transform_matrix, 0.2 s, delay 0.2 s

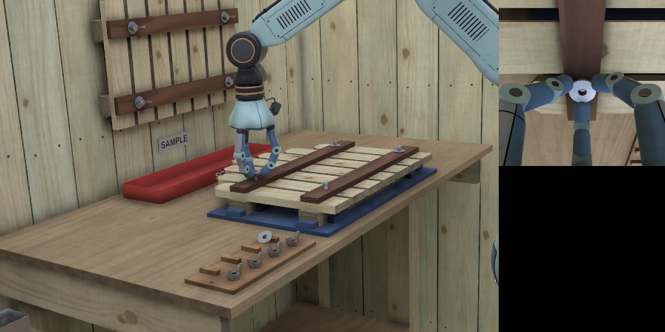R 510 123 88, 0 0 -100, -79 61 1, 22, tips 0 -19 146, 17 10 147, -16 10 146. Base. Camera -211 1445 467, 47 -85 -24, -88 -47 -6
matrix: -0.610 -0.792 -0.004 0.510 -0.792 0.610 0.004 0.123 0.000 0.006 -1.000 0.088; gripper: 0.022; thumb: 0.000 -0.019 0.146; index: 0.017 0.010 0.147; middle: -0.016 0.010 0.146
base: 0.000 0.000 0.000

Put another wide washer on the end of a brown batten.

matrix: -0.610 -0.792 -0.005 0.510 -0.792 0.610 0.003 0.123 0.000 0.006 -1.000 0.079; gripper: 0.008; thumb: 0.000 -0.014 0.144; index: 0.010 0.005 0.144; middle: -0.010 0.006 0.144
